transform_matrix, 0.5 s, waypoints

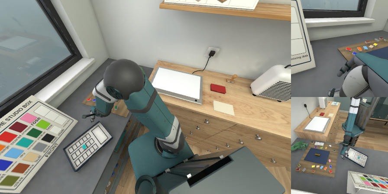R 415 396 64, -12 57 -81, 99 5 -12, 22, tips 15 21 124, 15 73 125, 7 43 74. Base. Camera 8 146 710, 54 -22 -81, -37 -93 0
matrix: 0.027 0.992 -0.123 0.415 0.820 0.049 0.570 0.396 0.571 -0.116 -0.813 0.064; gripper: 0.022; thumb: 0.015 0.021 0.124; index: 0.015 0.073 0.125; middle: 0.007 0.043 0.074
base: 0.000 0.000 0.000

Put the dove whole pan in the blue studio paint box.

matrix: 0.248 0.957 0.150 0.620 0.700 -0.284 0.655 0.323 0.669 -0.057 -0.741 0.063; thumb: 0.015 0.022 0.124
